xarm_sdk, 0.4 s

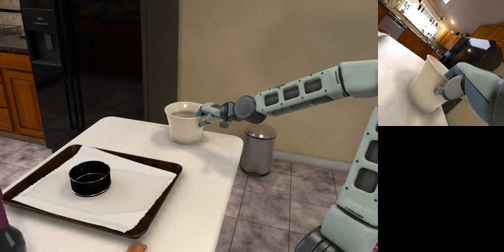R 297 -643 89, 20 -49 -85, 31 -79 53, 0, tips 13 35 104, 16 46 105, 5 44 106, -11 49 102, -23 58 92. Camera 810 227 554, -43 -80 -43, -89 46 3
arm.set_servo_cartesian([297.4, -642.9, 88.7, 148.1, -0.2, 21.5])
arm.set_gripper_position(0)
arm.move_thumb(13.4, 35.3, 103.8)
arm.move_index(15.9, 45.6, 104.9)
arm.move_middle(4.5, 43.7, 105.8)
arm.move_ring(-10.8, 48.6, 101.6)
arm.move_little(-23.4, 57.7, 91.9)

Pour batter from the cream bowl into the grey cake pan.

arm.set_servo_cartesian([296.6, -643.4, 90.6, 148.0, -0.2, 21.4])
arm.move_thumb(17.0, 64.5, 86.3)
arm.move_index(16.5, 29.4, 97.3)
arm.move_middle(4.2, 32.2, 99.8)
arm.move_ring(-10.5, 45.4, 100.3)
arm.move_little(-23.2, 56.9, 91.9)
